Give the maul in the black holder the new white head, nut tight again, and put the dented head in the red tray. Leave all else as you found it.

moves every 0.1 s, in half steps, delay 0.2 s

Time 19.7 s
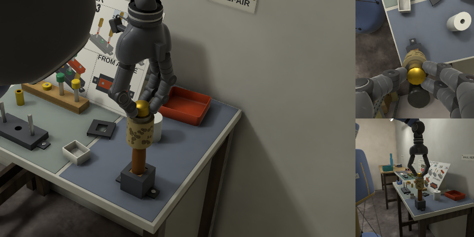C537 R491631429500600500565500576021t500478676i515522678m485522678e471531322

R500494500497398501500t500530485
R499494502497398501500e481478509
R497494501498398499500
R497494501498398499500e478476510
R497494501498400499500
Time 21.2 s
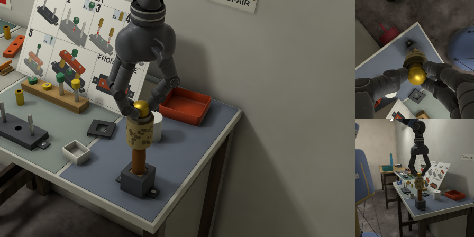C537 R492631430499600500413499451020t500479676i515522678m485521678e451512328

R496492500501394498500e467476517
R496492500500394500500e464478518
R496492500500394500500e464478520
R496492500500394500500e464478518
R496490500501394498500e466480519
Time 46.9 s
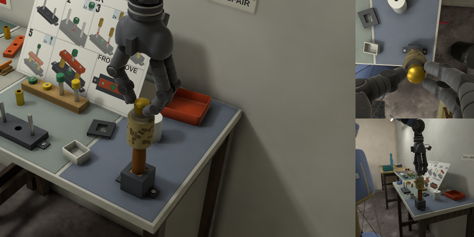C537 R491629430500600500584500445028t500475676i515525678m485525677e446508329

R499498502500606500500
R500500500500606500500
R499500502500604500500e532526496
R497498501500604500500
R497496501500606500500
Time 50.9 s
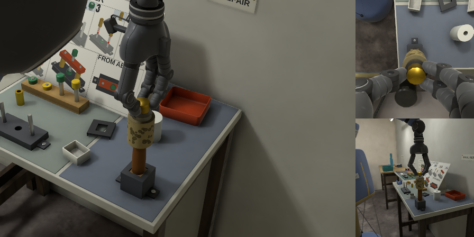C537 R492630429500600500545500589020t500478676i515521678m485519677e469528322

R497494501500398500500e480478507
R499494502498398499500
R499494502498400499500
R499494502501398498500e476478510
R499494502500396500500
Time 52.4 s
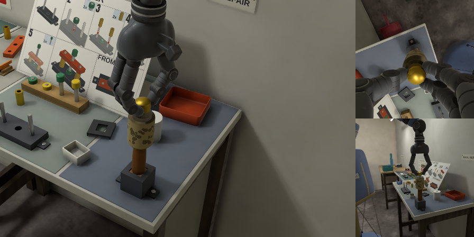C537 R492629430499600500427499432019t500478676i515521678m485519677e448509330

R496496500501390498500
R496496500501392498500
R496496500500394500500e462478523
R498496499500396500500e470484520
R496494500500398500500e487494510
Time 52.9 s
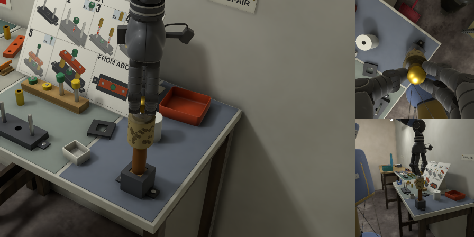C537 R492629430500600500506500400019t500478676i515521678m485519677e438503334

R496496498500398500500e502502501
R496496498500400500500e504502500
R497496501500404500500e504502500
R496496500501436498500
R497496501501474498500i500474489
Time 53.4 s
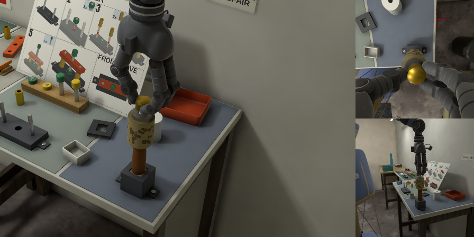C537 R491629430500600500583500445019t500478676i515521678m485519677e433500337

hold
hold
R496484500e516510492
R491472505t500525489i500477491m500482493e526514485
R478476528500504500500t500522491i500480492m500484494e542524493
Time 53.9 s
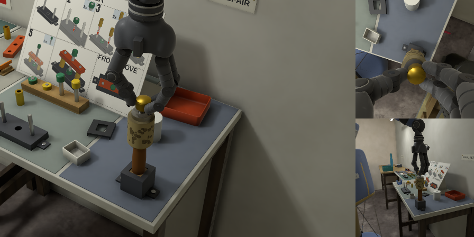C537 R491628430500600500598500479019t500478676i515521678m485519677e432500336

R458492554498508499500t500521492m500485495e555534514
R445516575497510501500t500519492i500482493m500486495e574550531
R441534579499512502500m500487495e573554543
R447556571500514500500t500518493i500483494m500488496e562550549
R455574557500516500500t500517494i500484494e550544551
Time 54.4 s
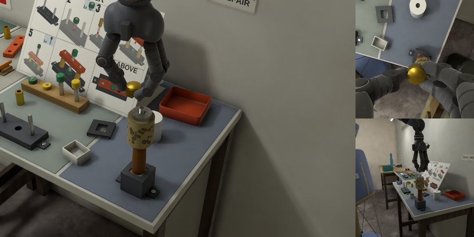C537 R484626439500600500597500475020t500478676i515521678m485519677e443506337

R467592538502514501500m500489496e551546545
R479602524502514501500t500516494
R486606514500512500500i500485494
R488606512500512500500t500516494m500490496
R488604512503512499500t500515494
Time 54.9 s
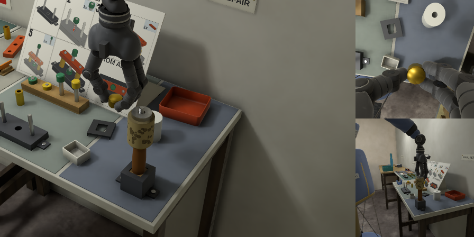C537 R475647452500600499593500462020t500477676i515521678m485519677e457518349

R492600510503512499500
R493586506501510498500e535550530
R495572502500510500500e528542527
R495550502
R497532501503504499500t500517494
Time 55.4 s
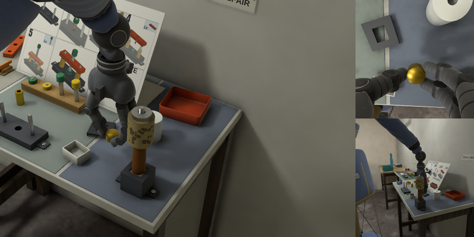C537 R473674455500600499588500453020t500477676i515521678m485519677e468532358

R498520499
R498514499500502500500
hold
R497502501
hold
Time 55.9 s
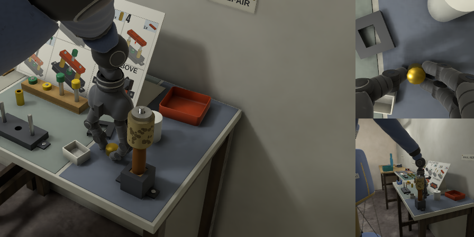C537 R473683455500600500586500449020t500477676i515521678m485519677e472538361

hold
R497500501
R497502501
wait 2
Rt500508497i500492497m500495498
R497500501t500501500i500499500m500499500
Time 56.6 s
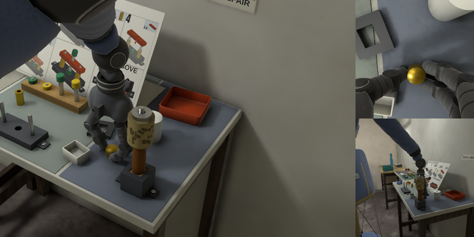C537 R473684455499600500586500449020t500478676i515521678m485519677e473538361

R497498501t500498500i500501500m500501500
R497494501t500497500i500502500m500502500
R497484501t500496500i500503500m500504500
R497468501t500493500i500508500m500509500
R494446498501502498500t500484500i500516500m500517500
R493426497t500480500i500520500m500521500
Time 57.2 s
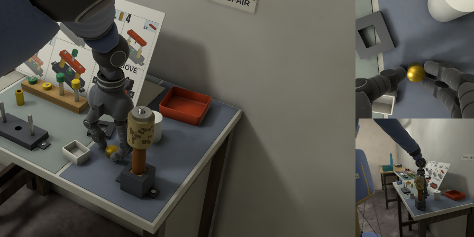C537 R473682455500600500586500449029t500473677i515525678m485523678e472538361

R488406493508508492500e470450453
R482398490514516488500e467446434
R478394486517520485500m500504500e464448425
R478396486517520485500e463452426
R484398482518522484500e462454424
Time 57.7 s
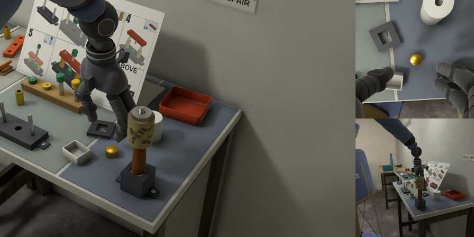C537 R471661453506600507582499442070t500453677i515545678m485545678e465527350

R490400476520522484500e462458419
R503408467520520484500
R521416459517518485500
R542432450511514489500
R557446446508510492500
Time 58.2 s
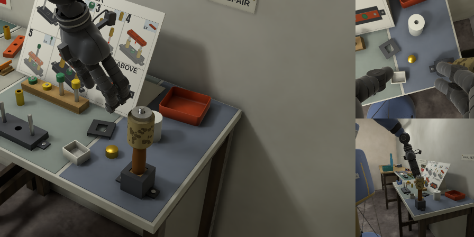C537 R469638448521596520571499429071t500453677i515546678m485546678e455515329

R563462448504508495500e521526422
R559474451504506495500e533538431
R551484461
R539488469502502496500
R524490479
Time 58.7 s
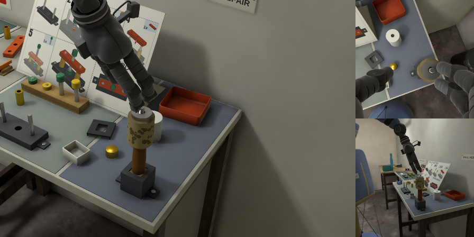C537 R485625434530592525563500423071t500453677i515546678m485546678e456518308

R514492488501502498500
R506496496501502498500
R501498498
hold
hold
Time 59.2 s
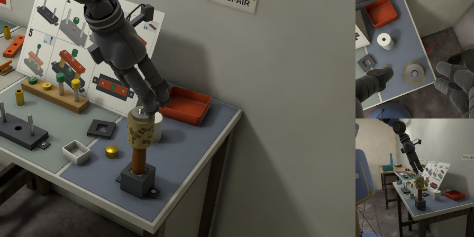C537 R490623429531591525562500422071t500453677i515546678m485546678e457520301

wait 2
R497508503
R497522503
R498544504
R498558504e524520514
R497558503
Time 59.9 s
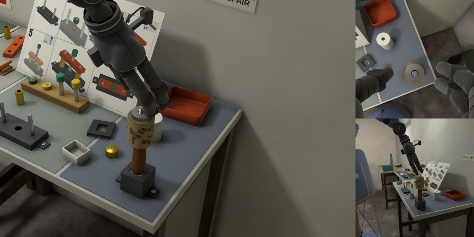C537 R490626429532591525562500422071t500453677i515546678m485546678e458521302

R496548500
R496534498
R498520499
R497508501
hold
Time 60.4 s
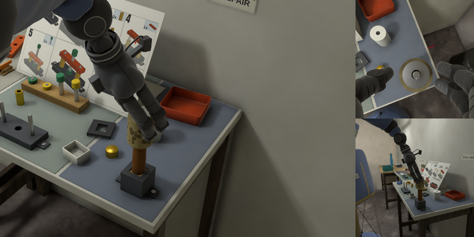C537 R490639430532591525562500422071t500453677i515546678m485546678e463525305

hold
hold
Rt500508500i500492500m500492500
Rt500512500i500488500m500488500
Rt500512500i500488500m500488500
Rt500503500i500497500m500498500
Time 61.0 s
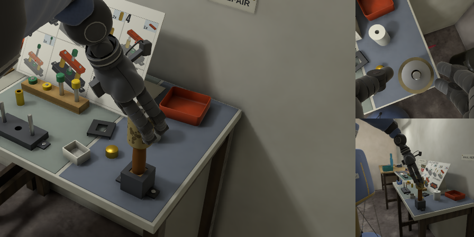C537 R490641430532591525562500422071t500453677i515546678m485546678e464526305

Rt500513497i500490498m500490498
Rt500503500i500498500m500498500
Rt500512497i500491498m500491498
Rt500520494i500484496m500485497
R497490501t500523492i500482495m500482495
R497478501t500521493m500483496
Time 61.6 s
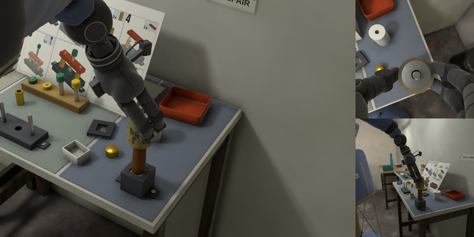C537 R490641430532591525562500422046t500466676i515534678m485534678e464526305

R497458501t500519494i500484496m500485496
R496438500t500517495i500485496m500486497e475478487
R496422500t500516496i500486497
R495416502m500487497
R498418504t500515496i500487497
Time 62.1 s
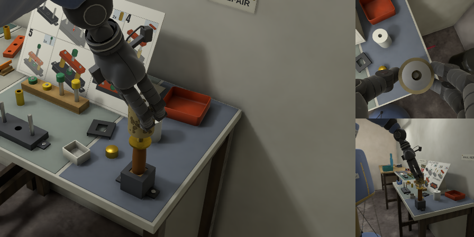C537 R491634430532591525562500422044t500467676i515533678m485533678e461523304

R501416507i500488497m500488497e469476496
R507436529498494499500t500514496m500489497
R518470562498480499500i500489497
R529510586500470500500m500489498
R535538593500468500500
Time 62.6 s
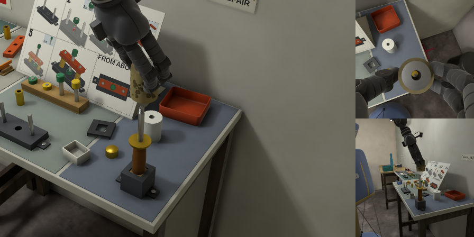C537 R492613434531591526565500424044t500466676i515533678m485533678e453517303

R532552589501468498500e546534562
R528560585501468498500e546538562
R525564582503468499500e548542561
R526566582503468499500t500513497i500489498m500490498e548546561
R528566583503468499500e547550565
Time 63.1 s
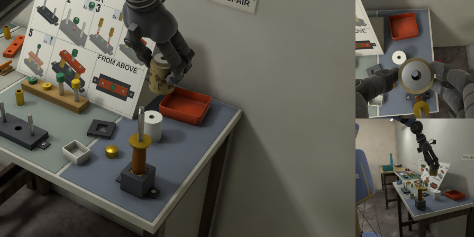C537 R500623454523592532582499443045t500466676i515533678m485533678e463523320

R528566583503468499500e543552568
R528564583503468499500i500490498
R528564583503468499500
R527562581503468499500t500512497m500491498
R525558575503470499500t500511497i500491498
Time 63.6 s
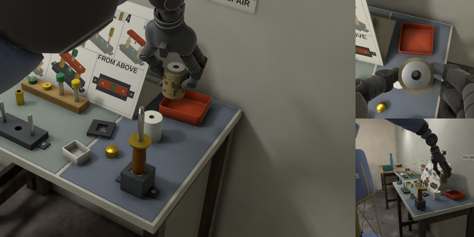C537 R508643478511592538596500471045t500466676i515533678m485533678e473534338

R521550563501476498500
R515540552501480498500
R510528539503486499500
R507518525503490499500
R503508514
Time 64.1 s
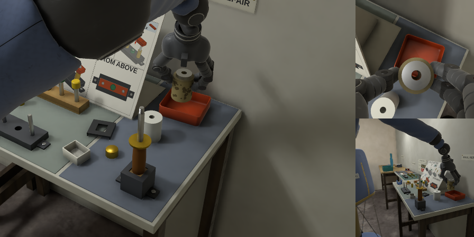C537 R514656495502592540600500494045t500466676i515533678m485533678e479545356

R500500506501498498500
hold
hold
hold
R502504510
R508516516
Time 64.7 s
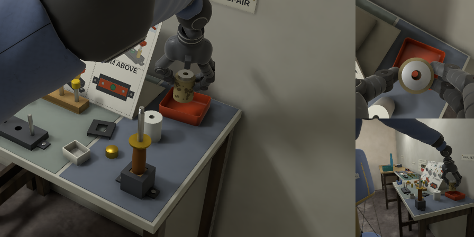C537 R516659497501591541600500497045t500466676i515533678m485533678e480548360

R508542516
R505560509
R501558503
R498544499
R496528500
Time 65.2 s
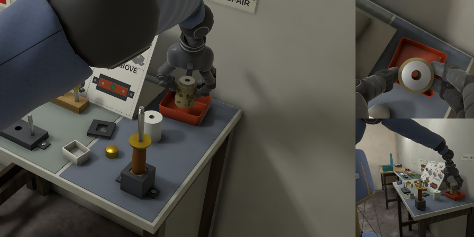C537 R518667500501592540600500497045t500466676i515533678m485533678e482553364

R496516500
R497506501
hold
hold
Rt500505499i500495499m500496499
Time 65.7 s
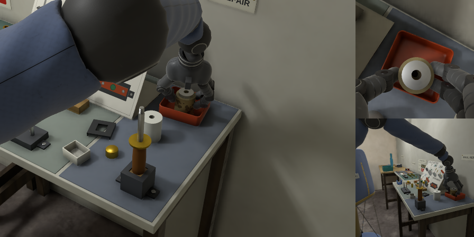C537 R518675500501591541600500497045t500466676i515533678m485533678e484557365

Rt500501500i500500501m500500501
R498496499t500499500i500502500m500502500
R497494501t500498500i500503500m500503500
R497482501t500496500i500504500m500504500
R498466499t500492500i500507500m500507500
R497438492t500492500
R494420484500502500500t500495500m500505500
R489418465503514499500
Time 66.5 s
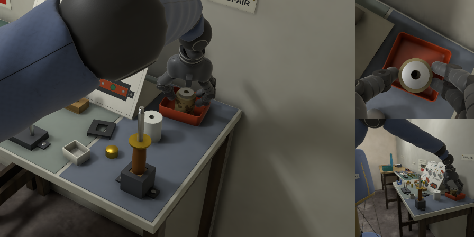C537 R518671500501591541600500497055t500461677i515538679m485538678e483555364

R485434446503528499500
R478450432503538499500e490462431
R471462429503540499500e488466434
R458476435503540499500e490472442
R443488444503538499500e489478459
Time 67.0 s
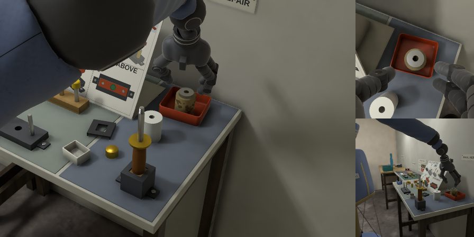C537 R515654489509590542598499480064t500456677i515542679m485543678e480544350

R428500459503538499500e487478479
R422510470503538499500e487482499
R435524479503534499500e490490518
R453534487502530501500
R474534494500522500500
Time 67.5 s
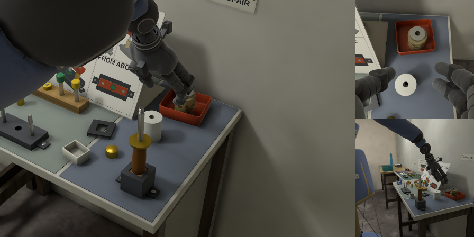C537 R501652476525589539585499447064t500456677i515542679m485543678e476537340

R487524499500514500500
R496510500
hold
hold
R497498501
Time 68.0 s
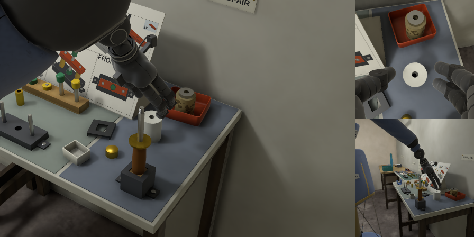C537 R495659474532588535574500433064t500456677i515542679m485543678e475537345

hold
hold
R497508501t500494500i500506500m500506500
R499520502
R501540503
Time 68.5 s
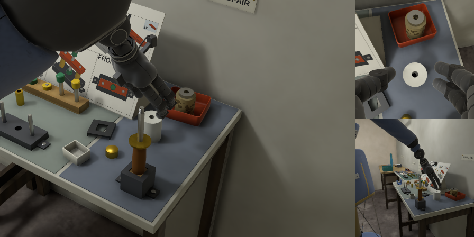C537 R495659474531588535574500433064t500456677i515542679m485543678e475537346

R500552504
R497554501
R497544501
R496530500e510518513
R497518501
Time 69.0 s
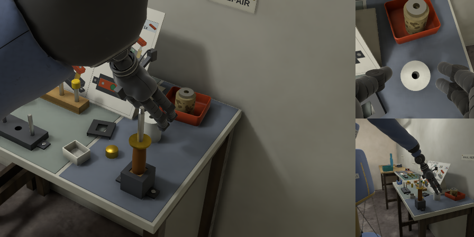C537 R495670474531588535574500433075t500451677i515548679m485548678e479543349

hold
hold
R497498501
hold
Rt500504500i500496500m500496500
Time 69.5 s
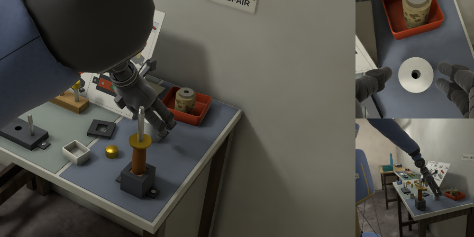C537 R495675474531588535574500433075t500451677i515548679m485548678e480545350

Rt500512500i500488500m500488500
Rt500512500m500488500
Rt500512500i500487500m500488500
Rt500504499i500496499m500497499
Rt500514496i500488497m500489497
Rt500522493i500482495m500483495
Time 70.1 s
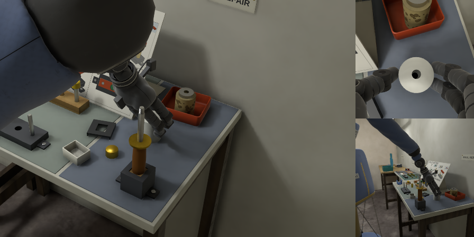C537 R495675474531588535574500433049t500464677i515535679m485536678e480545350

Rt500525492i500480494m500480495
R497494501t500525492i500480494
R497484501t500524493i500480495
R498468499t500523493i500481495m500483496
R497444497t500522493i500482495
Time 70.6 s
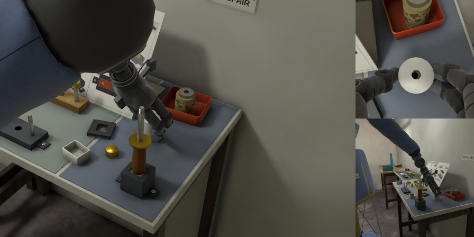C537 R495675474531588535574500433045t500466676i515533678m485533677e480545350

R495420491t500521494m500484496
R494404482500502500500t500520494i500483496e472454463
R495398470498506499500e467448454
R493398460498506499500e466452447
R492402456500506500500e468456441
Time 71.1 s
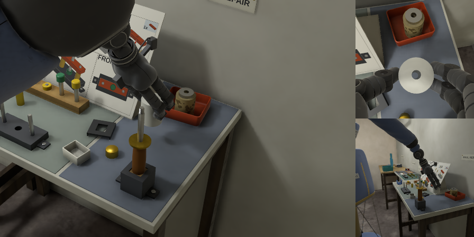C537 R495657471532588535574500432045t500466676i515533678m485534677e476538344

R494402452500508500500t500519495i500484496m500485497e467458439
R494402452499508502500e466460441
R492404451497508501500
R492406447498508499500
R491420433500508500500
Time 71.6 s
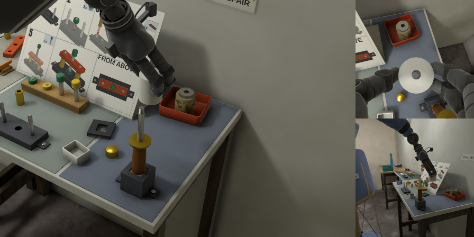C537 R494635460534588533570500429045t500466676i515533678m485534678e466525329

R490436420500508500500t500518495i500485497m500486497
R490458414500508500500t500517495i500486497m500487497e475490418
R489474417498506499500e479496424
R489486433497504501500e486504436
R491492449497504501500t500516496e492506451
